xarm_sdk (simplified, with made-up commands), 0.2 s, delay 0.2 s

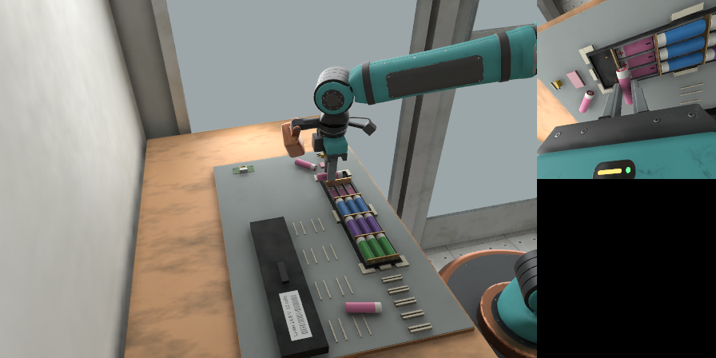R 464 -411 65, -1 -4 -100, 42 91 -4, 18. Camera 993 235 648, -39 -71 -58, -86 51 -6
arm.set_servo_cartesian([463.6, -410.8, 65.2, -177.5, 0.3, 155.4])
arm.set_gripper_position(136)

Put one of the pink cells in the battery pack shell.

arm.set_servo_cartesian([445.9, -389.7, 65.4, -177.0, -2.8, 202.4])
arm.set_gripper_position(113)
